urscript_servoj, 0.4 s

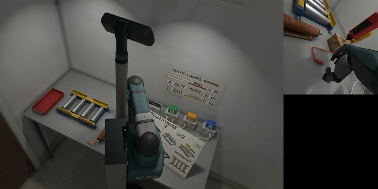R joints -97 72 119 -48 -7, 1 412 32, 8 1 -100, -22 98 0, 16, tips 17 23 107, 18 66 108, 7 44 74. Torso joints 824. Base. Camera -94 -544 1473, 12 67 -73, 99 -10 7
servoj([-1.6874, 1.2555, 2.0787, -0.8395, -0.1286])
rq_move(211)
set_thumb([0.017, 0.023, 0.107])
set_index([0.018, 0.066, 0.108])
set_middle([0.007, 0.044, 0.074])
set_torso([0.824])
set_base([0.000, 0.000, 0.0000])

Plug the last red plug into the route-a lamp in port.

servoj([-1.6932, 1.2583, 2.0789, -0.8423, -0.1275])
rq_move(224)
set_thumb([0.017, 0.027, 0.106])
set_index([0.018, 0.065, 0.107])
